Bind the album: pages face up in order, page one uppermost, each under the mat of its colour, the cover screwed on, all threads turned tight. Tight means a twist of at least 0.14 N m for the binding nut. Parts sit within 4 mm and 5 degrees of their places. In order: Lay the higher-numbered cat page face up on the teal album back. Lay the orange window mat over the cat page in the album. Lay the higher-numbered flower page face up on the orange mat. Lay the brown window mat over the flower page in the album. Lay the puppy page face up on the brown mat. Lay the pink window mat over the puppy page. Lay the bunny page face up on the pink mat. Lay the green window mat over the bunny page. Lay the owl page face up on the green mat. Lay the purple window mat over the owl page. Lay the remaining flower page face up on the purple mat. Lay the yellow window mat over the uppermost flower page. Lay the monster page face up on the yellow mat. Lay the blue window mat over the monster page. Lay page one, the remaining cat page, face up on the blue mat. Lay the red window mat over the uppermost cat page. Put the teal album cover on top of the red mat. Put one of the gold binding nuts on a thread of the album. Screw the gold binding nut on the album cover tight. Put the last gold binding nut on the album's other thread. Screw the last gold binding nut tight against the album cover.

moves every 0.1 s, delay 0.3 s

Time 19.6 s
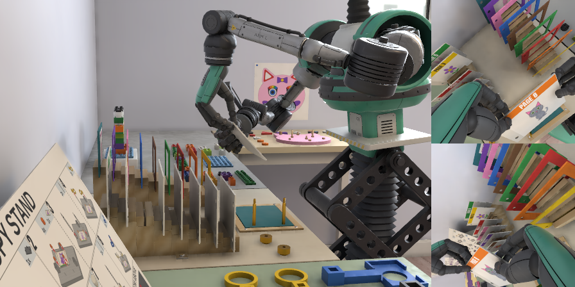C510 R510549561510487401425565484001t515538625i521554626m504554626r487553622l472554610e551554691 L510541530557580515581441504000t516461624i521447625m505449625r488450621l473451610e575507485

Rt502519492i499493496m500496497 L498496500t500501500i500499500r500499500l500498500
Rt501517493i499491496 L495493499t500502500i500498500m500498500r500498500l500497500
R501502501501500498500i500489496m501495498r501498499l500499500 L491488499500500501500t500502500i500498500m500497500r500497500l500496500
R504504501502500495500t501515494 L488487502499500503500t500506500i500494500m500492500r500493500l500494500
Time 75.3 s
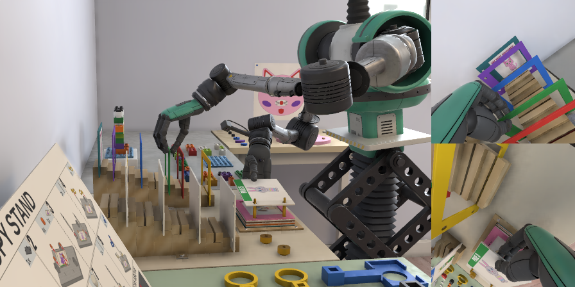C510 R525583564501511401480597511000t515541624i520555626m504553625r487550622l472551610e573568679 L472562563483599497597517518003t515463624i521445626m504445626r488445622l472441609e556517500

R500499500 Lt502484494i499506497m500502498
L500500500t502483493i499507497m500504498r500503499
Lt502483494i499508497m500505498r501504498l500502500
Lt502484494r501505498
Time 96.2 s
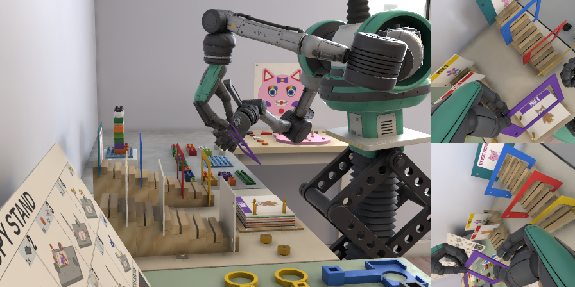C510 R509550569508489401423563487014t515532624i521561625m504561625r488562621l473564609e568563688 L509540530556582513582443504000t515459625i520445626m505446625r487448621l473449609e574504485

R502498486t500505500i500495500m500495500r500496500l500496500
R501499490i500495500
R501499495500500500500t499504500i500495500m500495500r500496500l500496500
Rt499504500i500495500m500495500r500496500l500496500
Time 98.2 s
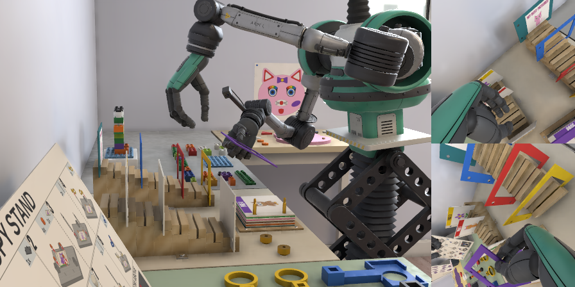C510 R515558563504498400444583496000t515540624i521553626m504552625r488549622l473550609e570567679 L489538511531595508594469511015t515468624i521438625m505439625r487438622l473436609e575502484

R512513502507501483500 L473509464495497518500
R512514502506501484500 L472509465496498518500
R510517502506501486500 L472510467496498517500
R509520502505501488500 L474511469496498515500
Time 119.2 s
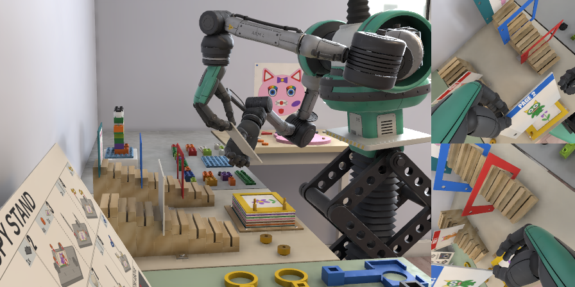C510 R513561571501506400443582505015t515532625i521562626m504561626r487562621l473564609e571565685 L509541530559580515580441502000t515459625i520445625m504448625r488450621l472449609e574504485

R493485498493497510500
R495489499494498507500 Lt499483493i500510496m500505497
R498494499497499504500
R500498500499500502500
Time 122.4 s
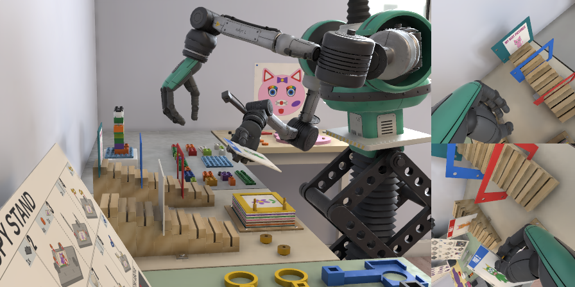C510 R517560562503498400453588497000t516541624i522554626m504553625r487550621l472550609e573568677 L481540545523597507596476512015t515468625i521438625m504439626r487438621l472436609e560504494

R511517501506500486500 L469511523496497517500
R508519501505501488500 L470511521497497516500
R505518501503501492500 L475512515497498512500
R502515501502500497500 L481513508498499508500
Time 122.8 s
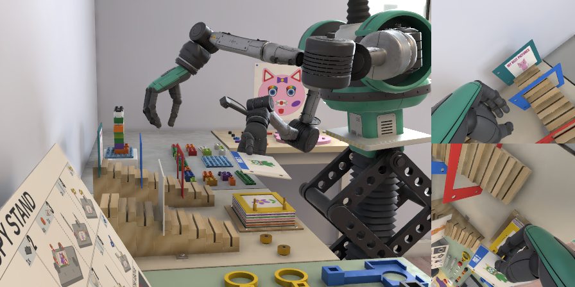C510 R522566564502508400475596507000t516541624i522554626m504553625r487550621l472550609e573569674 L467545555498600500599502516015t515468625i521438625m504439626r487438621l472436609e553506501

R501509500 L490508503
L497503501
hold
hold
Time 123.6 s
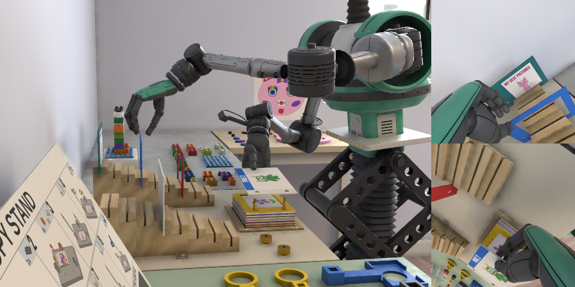C510 R524574564502512401484598512000t516541624i522554626m504553625r487550621l472550609e574569674 L456550560483598497597518518015t515468625i521438625m504439626r488438621l472436609e549510506

R499509502t500517493i498488495m500498499r501498499 L499512499499501500500
R500507501 L499512500t500496500i500503500m500503500r500502501l501503500
R501507500 L500511501500500500500t500493500i500505500m500506500r500504501l501505500
R501508499 L500509501i500506500r500505500l500505500
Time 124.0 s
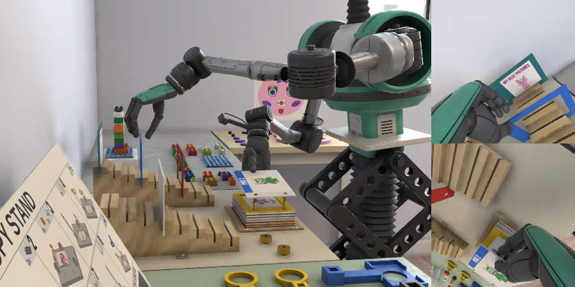C510 R524577564501511401485598511000t516541624i521554626m504553625r487550621l472550609e576570675 L456553560483598496597518517015t515468625i521438625m504439626r488438621l472436609e549511506

R500506499502500501500 L499506500t500494500i500506500m500506500r500506500l500505500
R500502499505500501500 Lt500494500i500506500m500506500r500506500l500505500
R500500499506500501500 Lt500497499i500502499m500501499r500507500l500507500
R500500499505500501500 Lt501491496i500504498m500502498
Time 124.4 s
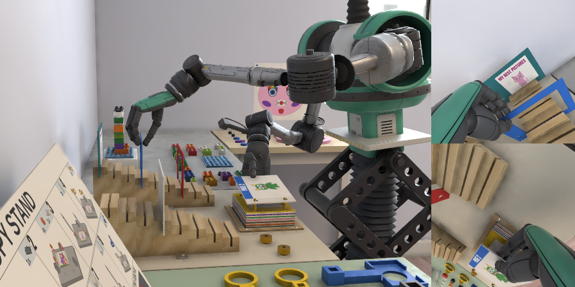C510 R524580564501513401485598512000t515541624i520554626m504553625r487550621l472550609e577570675 L455557560483598496597518517002t515462625i521444626m504445626r487443622l472442609e549513507

Lt502484493i499506497m501503498r500503499
R500499500501500500500 Lt502481492i499507497m501504498r501504498
Lt502482493i499508497r501505498
Lt502483494m500505498r501505498
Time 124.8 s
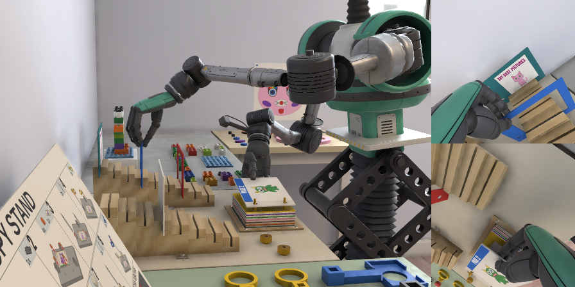C510 R524580564500519402483597519000t515541624i520554626m504553625r487551621l472550609e575570673 L455557560483598496597518517000t515460624i521447625m504446625r487447623l472449609e549513507

Rt500516494i500488495m500499500 Lt502484494m500504498
R500500499502500501500 L500494500501502498500i500507497e500493498
R501500499505500501500t500511496i500491497r500499500 L500486500502505495500
R500501500508501499500t500504499i500497499m500499500e489499493 L499473499502508493500t502485494
R500502501510502495500t500499500i499501500m500500499r500500499l500501500 L500462499503510493500
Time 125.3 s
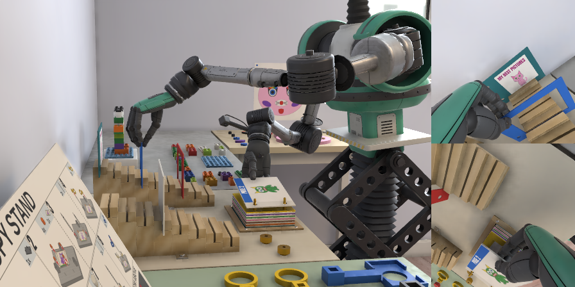C510 R524580564500520402483597520000t515541624i520554626m504553625r487551621l472550609e575570672 L455557560483599496597517516000t515460624i521447625m504446625r487447623l472449609e549512506

R500503502512502493500t500499500i499501500m500501500r500501499l500502500 L500453500502507495500t501486495m500503499r500502499
R499503503513501493500t500499500i500502500m500502500r500502500l500503500 L502448500
R499504506t500498500i500502500m500503500r500503500l500503500 L507448497501500497500e499476500
R499505508503500498500t500496500i500504500m500505500r500506500l500506500 L515454492501500494500e503477496
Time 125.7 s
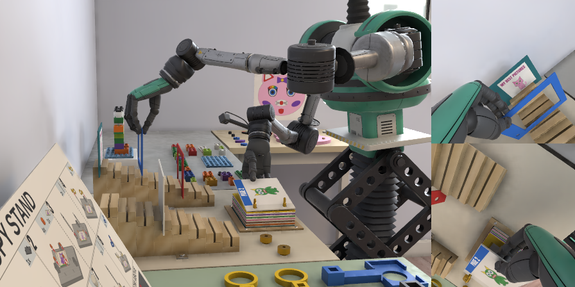C510 R524582564500532405488594532001t515539625i520555626m504554625r487551621l473551609e570570668 L455545559492600501600508505000t516459624i521445625m504447625r488450622l472449609e549505506

R498507511i500503500r500507500l500506500 L527474484502500490500e508486489
R498505513500500501500t500499499i501501499m500501500r500504500l500506500 L538496478502500485500
R496495514497499504500t500497499i501503499m500503500r500504500l500507500 L542511473503500483500
R494483514494498508500t500497500 L542516473503500483500
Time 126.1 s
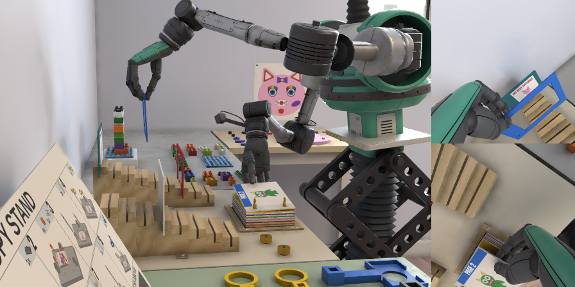C510 R523584567501541409493591541008t515536625i520559626m504558625r487556621l473556609e568569667 L460524557499600503600501504000t516460624i521446625m504447625r487449621l472449609e550497504

R492478513492497511500 L543518474503500483500
R493478510490497514500 L543518475503500482500
R493479508490497515500 L542518474503500482500
R493479506490496515500 L541519474503500483500e523504484
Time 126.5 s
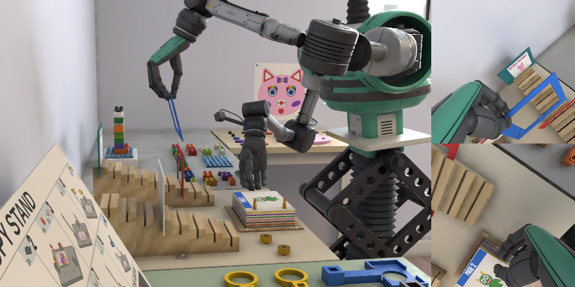C510 R521580573500536407485592536014t515533624i521562625m504561625r487561621l473564609e570568675 L479529547522597507597478504000t516460624i521446625m504447625r487449621l472449609e559499494

R492479503489496515500i500499500 L539518475503500484500e524503485
R492480501489497515500 L535517478503500485500
R492480500489497515500e503496513 L527514484502500489500t499486495m500502499
R491479498489497515500e500497511 L518509489501500492500
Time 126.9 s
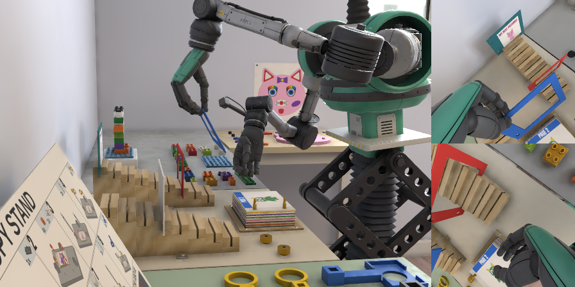C510 R518570576499522402463591521015t515532624i521562625m504562625r487562621l473564609e574566684 L497535536545589512589455503000t516460624i521446625m504447625r487449621l472449609e569501487

R490478495489497514500e499498506 L509504495
R489478493490497514500e497498502
R489479492490497514500
R490480491491497513500
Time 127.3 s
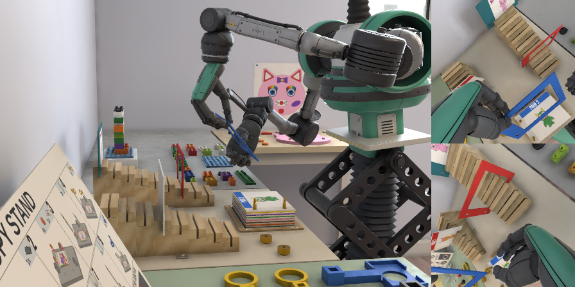C510 R514561575500506400443582505015t515532625i521561625m504562625r487562621l473564609e574565688 L508540530557581514582442501000t515459624i521446625m504447625r487449621l472449609e574503484

R492484492493498511500
R494488494494499508500
R497494497497499504500
R500498499
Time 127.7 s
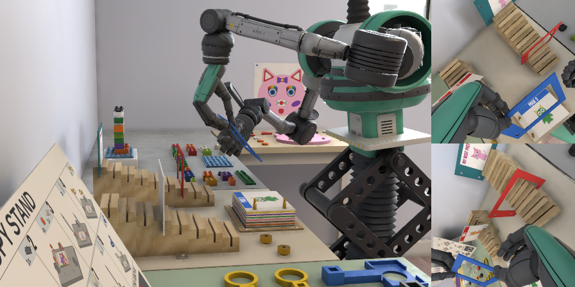C510 R510552571505493400428568492015t515532625i521561625m504562625r487562621l473564609e571564687 L508540530557581514581442501000t515459624i521446625m504447625r487449622l472449609e574503485

hold
hold
R500499495
R499497489500499500500
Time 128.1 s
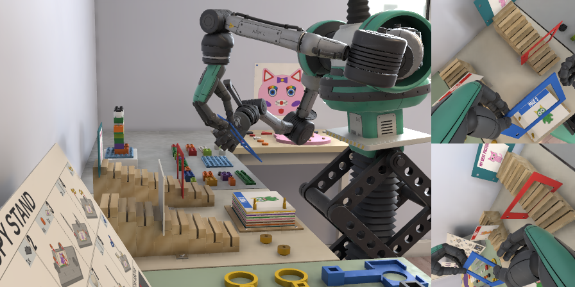C510 R509549570507490401424564488015t515532625i521561625m504562625r487562621l473564609e571564687 L508540530557581514581442501000t515459624i521446625m504447625r487449622l472449609e574503485

R500497485
R501498485t500503500i500498500m500497500r500498500l500497500 L500500499
R501499487501500500500t500506500i500496500m500495500r500496500l500495500
R501498491m500495500r500496500l500495500
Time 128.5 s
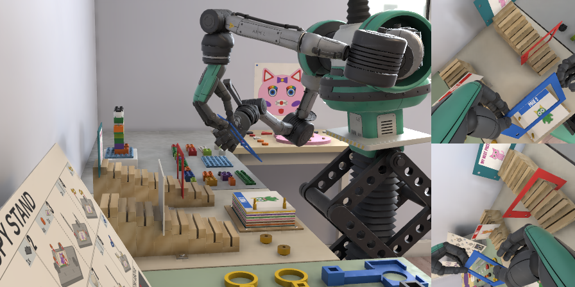C510 R509549566508490401424564487015t515532625i521561625m504562625r487562621l473564609e569566683 L508540530557581514581442501000t515459624i521446625m504447625r487449622l472449609e574503485

R501499496t500505500i500496500m500495500r500496500l500495500
Rt500505500i500496500m500495500r500496500l500495500
Rt500505500i500496500m500495500r500496500l500495500
R500500500t500502500i500496500m500499500r500495500 Lt500490496i499507497m500501499
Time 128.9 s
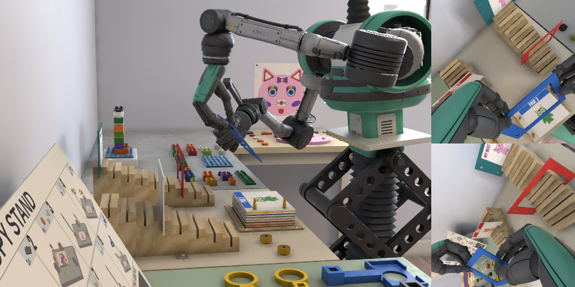C510 R509548562508491401424564488004t515537625i521557625m504556625r487557621l472558609e569567679 L508540530557581514581442501000t515459624i521446625m504447625r487449622l472449609e574503484

Rt500503499i500498500m500499499r500495500l500497500 L500499500t500497499i500502499m500501500r500501500
Rt501509497i500498499m501497499r500495500l500497500 L499498500t500501500i500499500m500499500r500499500
Rt501515495i500496498m501496498r501498499 L498496500t500501500i500499500r500498500l500498500
Rt502517494i500493497m500496498r501498499 L495493499t500502500i500498500m500498500r500497500l500497500
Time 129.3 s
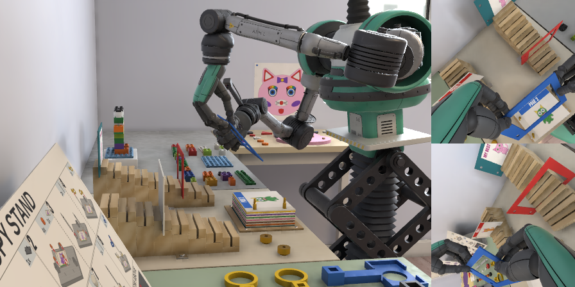C510 R509548562508491401424564488000t515539625i521554626m504554626r487552622l472553609e569567679 L508540530557581514581442501000t515460624i521445625m504447625r487449622l472449609e574503484

R502501500501500498500i499492497m500496498l500499500 L491488497500499501500t500502500i500498500m500497500r500497500l500496500
R504504501502500495500i499491497m500495498r500499499 L487486493499499503500t500506500i500495500m500494500r500493500l500494500
R507508502503501491500t501515494 L484493483498499508500m500494500r500491500l500490500
R510511502504502487500i500491496e504502498 L483501473496498513500l500493500
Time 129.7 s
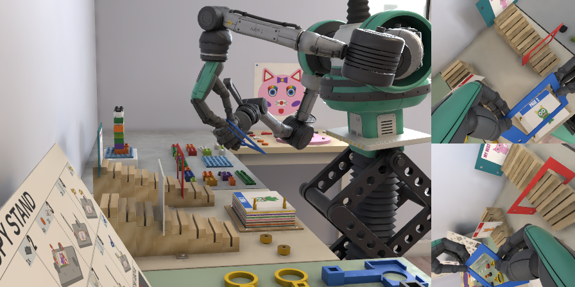C510 R509549562508491401425565488000t515541625i521555626m504553625r488551621l472551609e569567679 L506537529557581514582442502004t516462624i521442625m504445625r487447622l472446609e572502485

R512513501506502485500e503502497 L484507468496497516500l500495500
R512513501506501485500 L485510469496497517500
R512513502506501485500 L486511469495498517500
R512514502506501485500 L487511470495498517500
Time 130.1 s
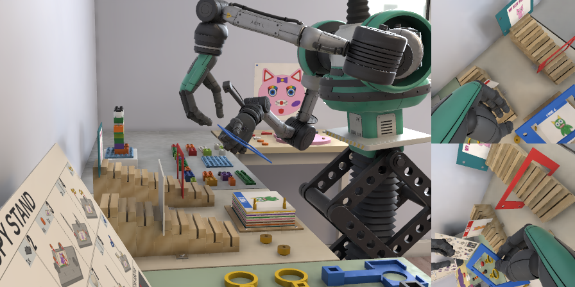C510 R513553563504496400437578494000t515541624i521555625m504552625r487551621l472550609e571568678 L498537519543590512590457506014t516467624i521438626m504439625r487438622l472437609e576502483

R512514502506501484500 L487511470495497517500
R512513501506501484500 L487512469495497517500
R511514501506501485500 L486513469495497517500
R510515501506501485500 L486513469495497517500
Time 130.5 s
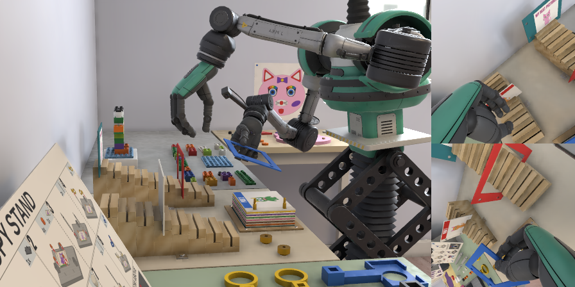C510 R518560563502504400457590502000t515541624i521555625m504552625r487551621l472550609e572569675 L491542505519598506597481512014t516468624i521438626m504439625r487438622l472436609e586503480

R510519502506501486500 L485514470496497516500t499500500
R508521502505501489500 L485514472496498515500
R505519501503500493500 L485514479497498511500
R502515500 L487513487498499507500
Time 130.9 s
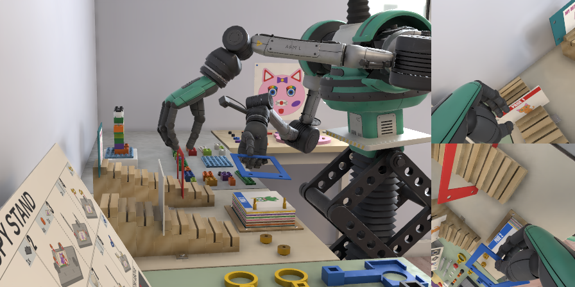C510 R523567564502512401478597511000t516541624i521555625m504552625r487551621l472550609e573569672 L484548492494600499599506516014t515468624i521438626m504439625r487438622l472436609e594505478

R500508500 L492508494499499504500
R500503501 L497502498
hold
hold
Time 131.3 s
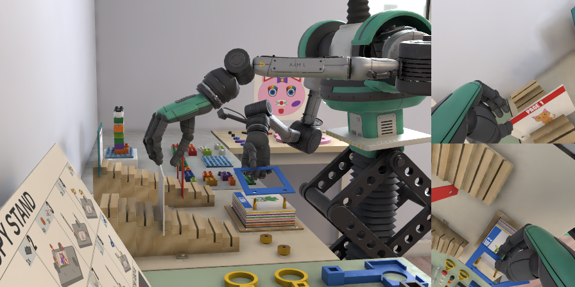C510 R524574564503514401484598514000t516541624i521555625m504553625r487551621l472550609e575570672 L479553485483598495597518517015t515468624i521438626m504439625r487438622l472436609e594507478

hold
hold
R499503500498500501500t500514495r500500501 L499504501e499497500
R499507501497499502500 L499508501501501499500
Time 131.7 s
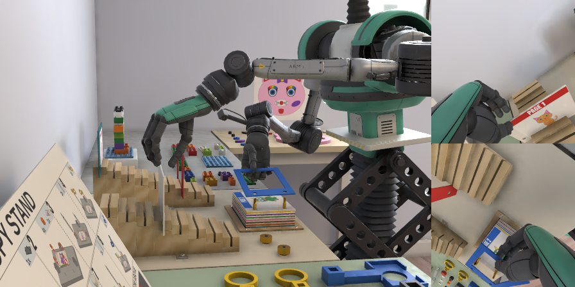C510 R524574564503514401484598514000t516541624i521555625m504552625r487551621l472550609e575570673 L479553485482598495597518518015t515468624i521438626m504439625r487438622l472436609e594507478

R499509502 L499510501
R500509501r501498499 L499512501t500497500i500503500m500502500r500503500l500503500
R500510500 L499511500t500495500i500506500m500505500r500505500l500505500
R501510500501500500500 L500510499t500495500r500505500l500505500
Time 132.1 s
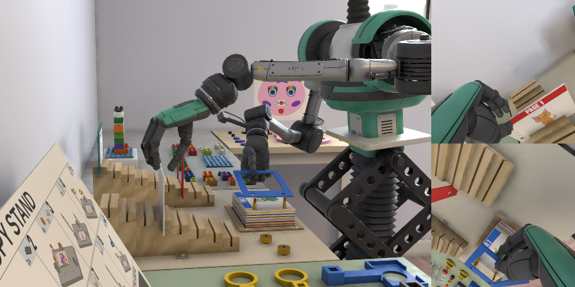C510 R524576565504512401482598511000t515541625i521555625m504553626r487551622l472550609e576569674 L478556485483599496597517517015t515468624i521438626m504439625r487438622l472436609e594506478

R501505499504500501500e495500500 L500506500t500495500i500506500m500505500r500505500l500505500
R500501499506500501500 Lt500495500i500506500m500505500r500505500l500505500
R500499499504500501500 Lt500495500i500506500m500505500r500505500l501505500
Lt500497499i500503499m500500499r500507500l501506500
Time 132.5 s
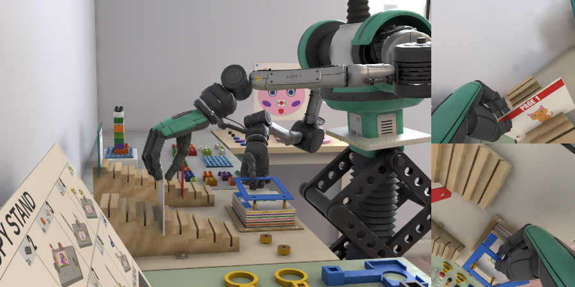C510 R524580565504514401482597513000t515541625i521555625m504552625r488550622l472550609e576570675 L478560485483599496597517517004t515462625i521444626m504444625r487443622l472442609e593507478

L500500500t501491497i499504498m500500499r501502499
Lt502485494i499506497m500501498r501503499
Lt502484494i499507497m500503499r501503499
Lt502485494i499509497m500504499r500503499
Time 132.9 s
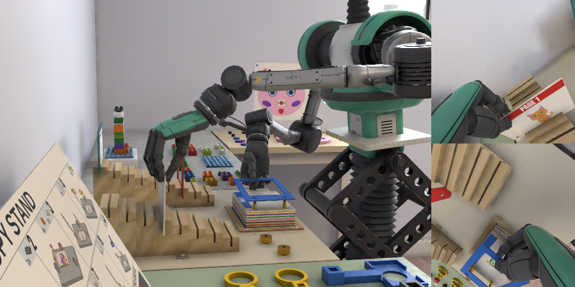C510 R524580564504518402481597517000t515541625i521555625m504552625r488550621l472550609e575570674 L478560485483599496597517517000t515462625i521447626m504446625r487448623l473449609e593508478

Lr501504498l500501500
R501500501
hold
hold
hold
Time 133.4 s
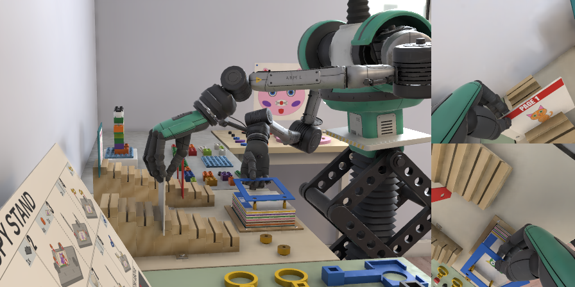C510 R524580564504518402481597517000t515541625i521555625m504552625r488550621l472550609e575570674 L478560485483599496597517517000t515460624i521447626m504447625r487447622l473450609e593508478

hold
R501495501
R501491501
R500487500
R499484500
